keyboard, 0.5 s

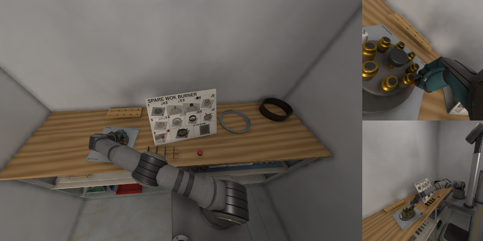R -353 641 387, 0 100 7, 16 -7 98, 3, tips 12 31 103, 20 45 105, 5 49 105. Base. Camera 694, 0 76 65, 100 0 0

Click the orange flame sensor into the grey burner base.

> f9 x3 index 1 1 1 middle 0 1 1
